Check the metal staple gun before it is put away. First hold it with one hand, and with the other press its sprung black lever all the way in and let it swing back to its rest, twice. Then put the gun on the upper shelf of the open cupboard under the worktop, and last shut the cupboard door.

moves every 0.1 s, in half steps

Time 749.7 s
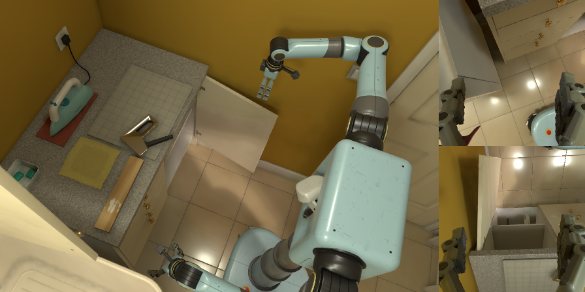C562 R571801479500600500465500406104e648729467 L475847311456582536567504574104e573808261

hold
E511493
E536475
E569452
E595434
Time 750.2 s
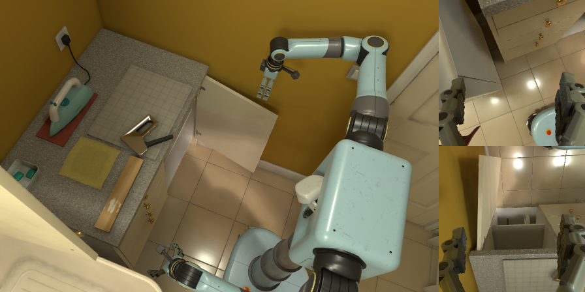C562 R571801479500600500465500406104e649729467 L475847311456582536567504574104e573808261

E601430
E584441
E553463
hold
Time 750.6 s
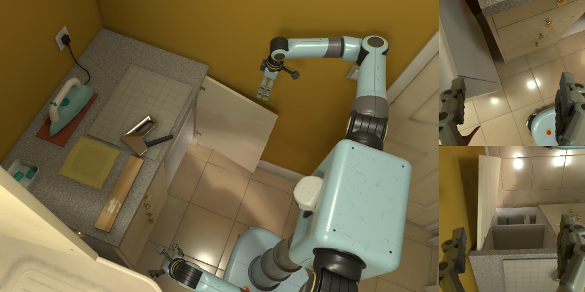C562 R571801479500600500465500406104e648729467 L475847311456582536567504574104e573808261

hold
hold
hold
hold
hold
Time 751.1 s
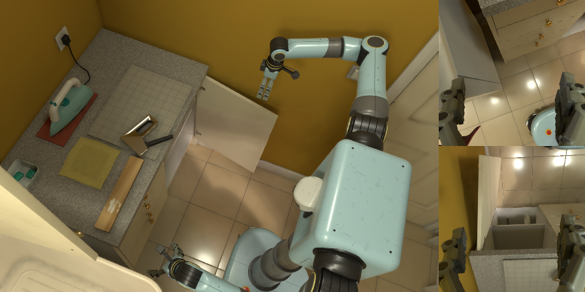C562 R571801479500600500465500406104e648729467 L475847311456582536567504574104e573808261

R490496495498512504500 L509500506
R476490489495524508500 L520500513
R461486479491536513500 L532500520
R451484474490544514500 L536500524
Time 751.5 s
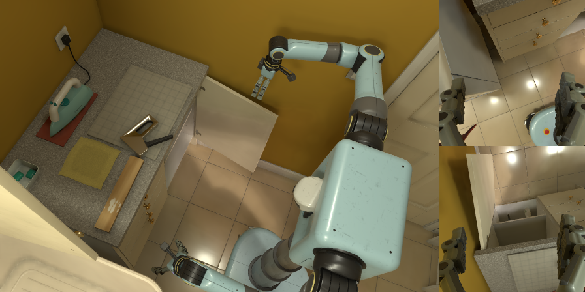C562 R566799476493600496449493414104e648738466 L479847314456582535567504574104e577809263

R440482472488548515500 L539500528
R434480470487550513500 L538500526
R431482472486550511500 L533498522
R428482472485550510500 L527500516
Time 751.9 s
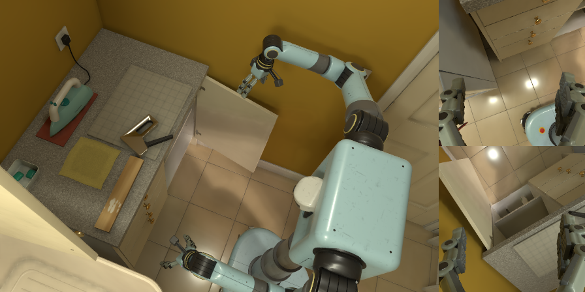C562 R553795471483598491424481438104e640758462 L486847319455582535567505574104e585809270

R426482473486550508500 L515500509
R426480473485550507500
R426482473487550506500
R426482473487550506500
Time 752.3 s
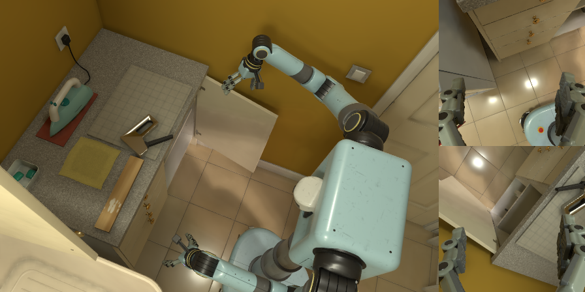C562 R538792465475596488409473470104e623771456 L487847319455582535567504574104e587809272

R425482474485550507500 L500500500
R425480474485550507460
R422478473485550507460
R422478473485550507460
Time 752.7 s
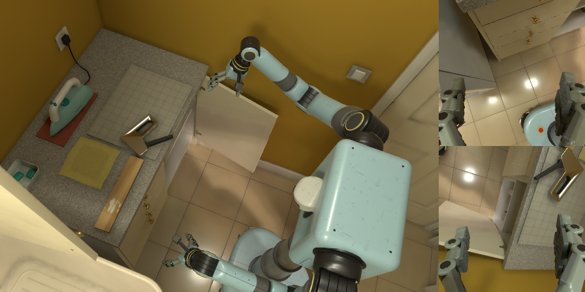C562 R522788460467594488405468506093e607778448 L487847320456582535567504574104e587809272

R422478473485550507460
R424478472485550507460
R424478472487550506472
R423478475487550506500
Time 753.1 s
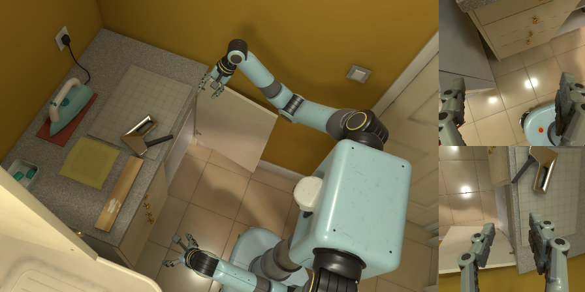C562 R507784455461592491415467541045e591780439 L487847320455582535567504574104e587809272

R423478475487550506500
R425478474487550506500
R425478474484550505500
R425478474484550505500
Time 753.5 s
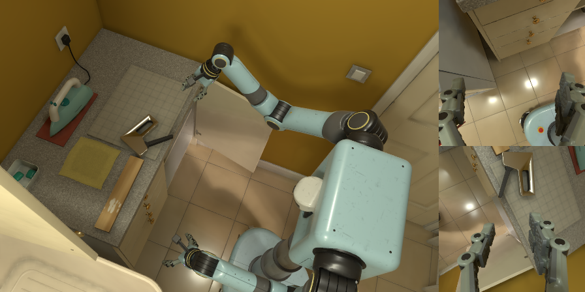C562 R491779450456590496435472571045e576778429 L487847319456582535567504574104e587809272

R425478474485550507500
R427478475487550506500
R437480478489544505500
R451484481492534505500
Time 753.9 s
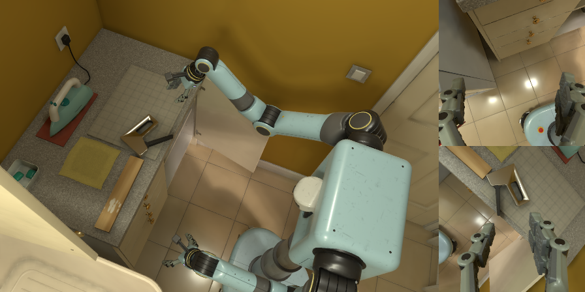C562 R477775445454589502462478590045e564773420 L487847319456582535567504574104e587809272

R473492491496520505500
hold
hold
hold
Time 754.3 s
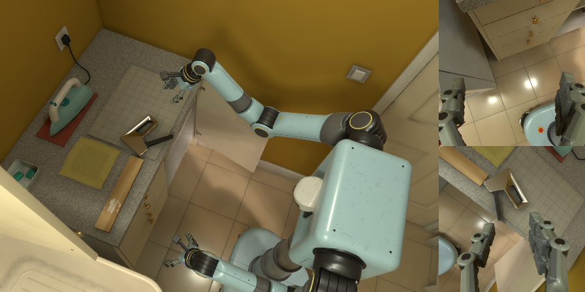C562 R475775444452588504468478592045e562772417 L487847320456582535567504574104e587809272

hold
L500502500
R500506500e498506501 L500508500e500508500
R500516500e498516501 L500516500e500518500
R500528500e500528500 L502526499e500528500
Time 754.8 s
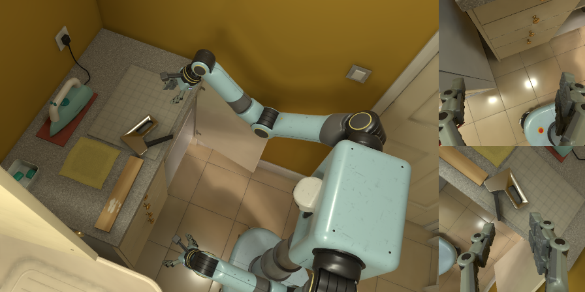C562 R475776444452588504468478592045e562773417 L487849320456582535567504574104e587811272

R500534500e500534500 L500532500e500536500
R502542499e500542500 L502542499e500542500
R502550499e502548499 L500550500e500546500
R502554499e502550499 L502556499e502546499
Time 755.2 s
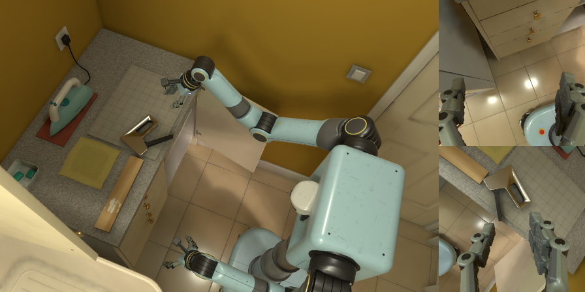C562 R475785444452588504468478592045e562782417 L487857319456582535567504574104e587819272

R500552500e502548499 L500552500e500546500
R500546500e500546500 L500546500e500546500
R500544500e498544501 L500542500e500546500
R502542499e498544501 L502542499e500546500
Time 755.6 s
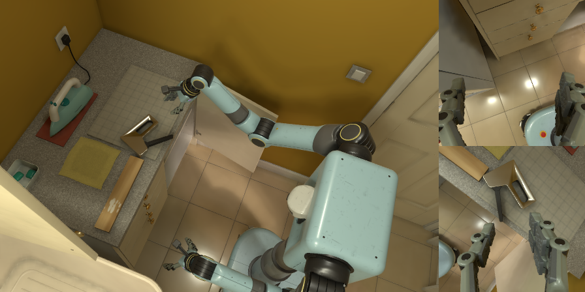C562 R475795444452588504468478592045e563791417 L487867320456582535567504574104e587828272

R502544499e500546500 L502544499e500546500
R502546499e500546500 L500546500e500546500
R500546500e498544501 L500546500e500546500
R500546500e498544501 L500546500e500546500
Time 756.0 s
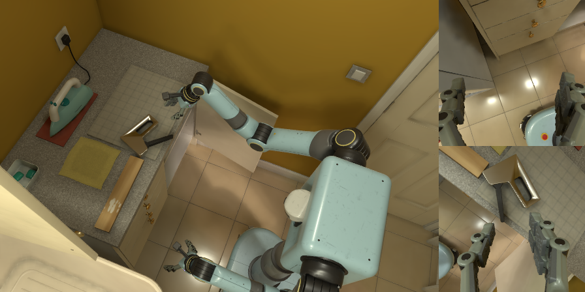C562 R475804444452588504468478592045e563801417 L487877319456582535567504574104e587837272

R500544500e498544501 L502544499e500546500
R502546499e498546501 L502546499e500546500
R503542501e498544501 L500542500e500546500
R503542501e498544501 L500542500e498544501
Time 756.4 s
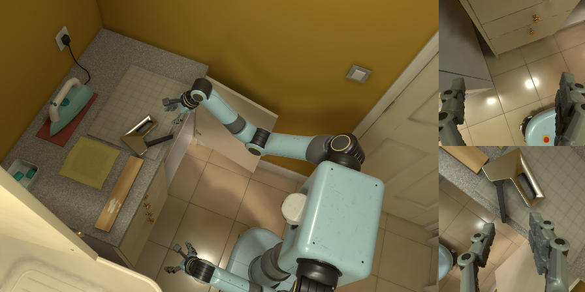C562 R475814444452588504468478592045e562810417 L487886319456582535567504574104e587846271

R500544500e498544501 L501542502e500544500
R500544500e498544501 L503544501e500544500
R500544500e498544501 L502544499e500544500
R500540500e497542502 L500542500e500544500
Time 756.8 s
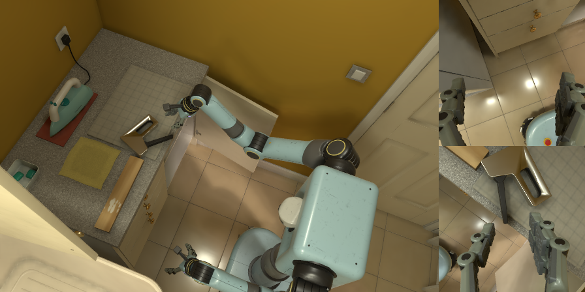C562 R475822444452588504468478592045e562819417 L487894320456582535567504574104e587855272

R502542499e498544501 L500542500e498544501
R502542499e498544501 L500542500e500544500
R502542499e498544501 L502542499e500544500
R500542500e497544502 L502544499e500544500
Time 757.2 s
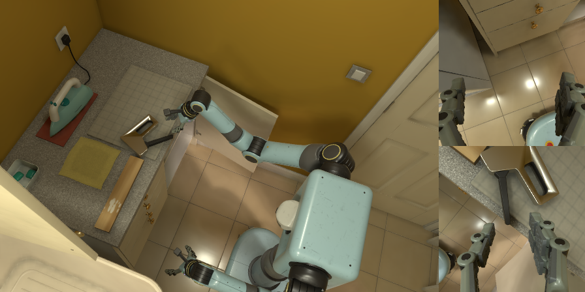C562 R475831444452588504468478592045e562828418 L487903320456582535567504574104e587864272

R500542500e497544502 L500542500e500544500
R500544500e497546502 L500542500e498544501
R500544500e497546502 L500542500e498544501
R502542499e497546502 L502542499e500544500
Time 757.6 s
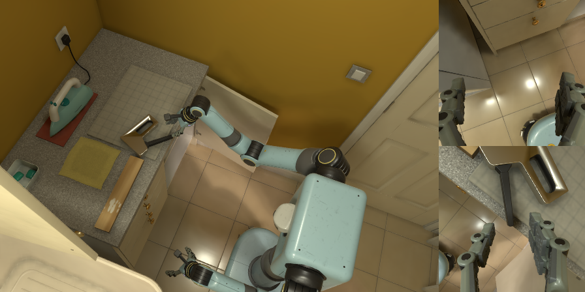C562 R475840444452588504468478592045e562838418 L487912319456582535567504574104e587872272

R502536499e495542503 L500536500e498544501
R502528499e493538504 L500528500e498544501
R500518500e493526504 L500520500e498532501
R500508500 L500510500
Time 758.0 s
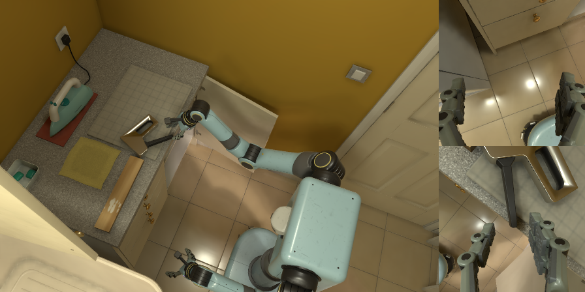C562 R475846444452588504468478592045e561846418 L487918319456582535567504574104e587881272

hold
hold
hold
hold
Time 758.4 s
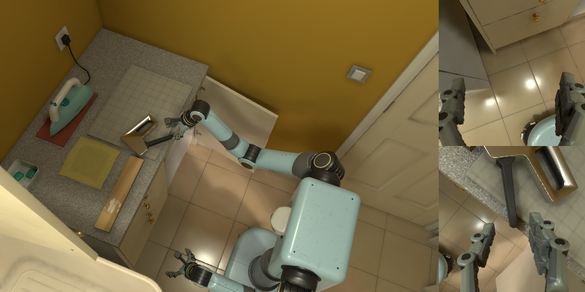C562 R475846444452588504468478592045e561846418 L487918320456582535567504574104e587881272

hold
R478524499
R457546499499502498500
R452558499
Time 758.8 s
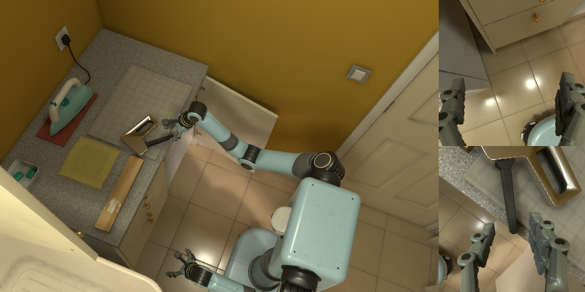C562 R471851444453588504468478592045e559845417 L487918319456582535567504574104e587881272

R464550499
R478542502
R484532501501500502460
R491518501501500502460
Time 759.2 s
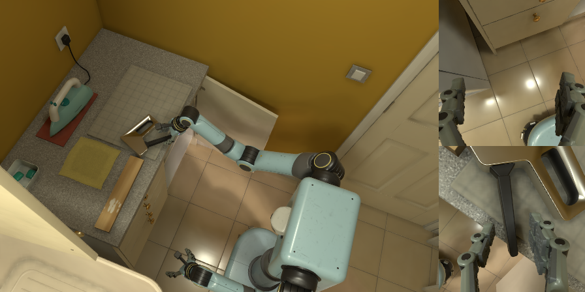C562 R465859445453588504468479592045e558845415 L487918320456582535567504574104e587881272

R497508499500500500460
R500500500500500500463
hold
hold
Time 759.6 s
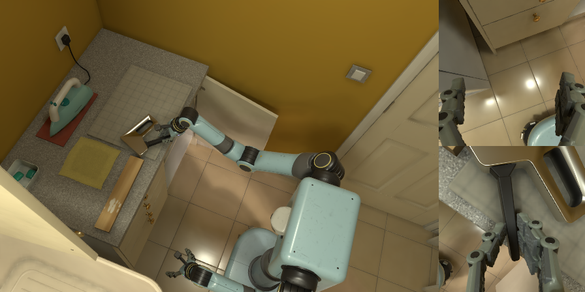C562 R465860444453588504468479592015e558845415 L487918320456582535567504574104e587881272

hold
hold
R502496499
R507486496500506500500
R514478489500512500500
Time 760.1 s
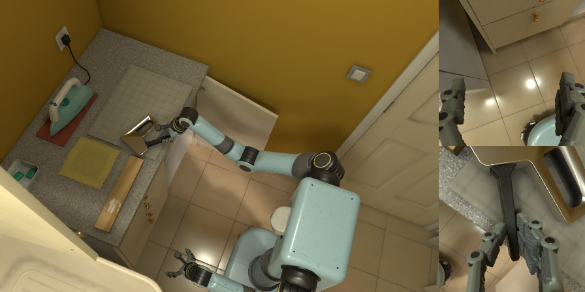C562 R465860444453588504469479593014e558845415 L487919320456582535567504574104e587881272

R531478478501526502500
R545486467501536502500
R553494460501542502500
R550494459501542502500
